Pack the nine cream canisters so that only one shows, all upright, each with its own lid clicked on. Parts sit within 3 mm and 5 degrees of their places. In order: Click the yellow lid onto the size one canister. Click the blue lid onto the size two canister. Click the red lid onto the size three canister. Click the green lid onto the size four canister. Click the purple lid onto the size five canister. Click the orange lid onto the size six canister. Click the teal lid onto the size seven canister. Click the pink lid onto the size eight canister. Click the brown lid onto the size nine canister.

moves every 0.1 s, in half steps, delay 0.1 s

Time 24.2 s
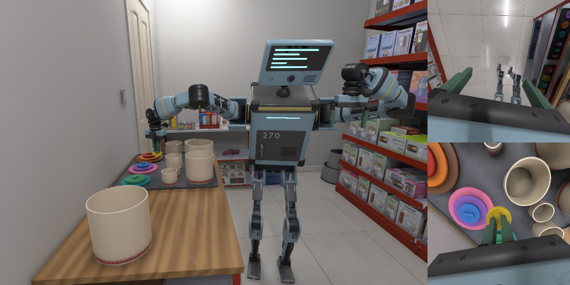C515 R422600568499600500594501467011e484521529 L639550484500600499401500513110e704531502

R551494588500522500500
R551496588501520498500
R551502588501520498500
R551516585500522500500
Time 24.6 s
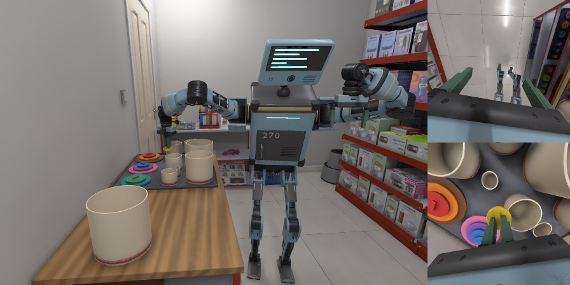C515 R433599587500600500588500452011e482516533 L639550484500600499401500513110e705531502

R546530578500522500500
R534546559501520498500
R521554539503520499500
R510548518502516501500
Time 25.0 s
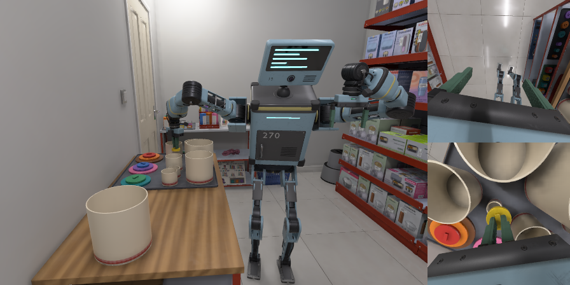C515 R442607602500600500579500439011e475517540 L639550484500600499401500513110e705531502

R504536505500512500500
R502518501500506500500
hold
R500500500
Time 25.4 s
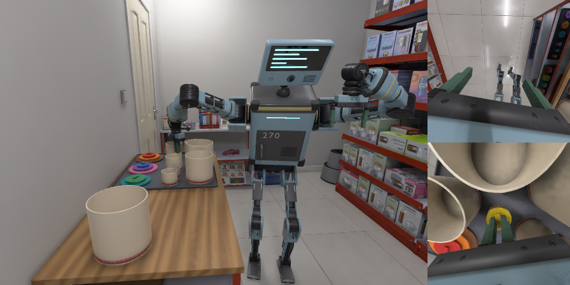C515 R443614603500600500574500433011e471521543 L639550484500600499401500513110e705531502

hold
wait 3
R486506500
R474514500
R481516500
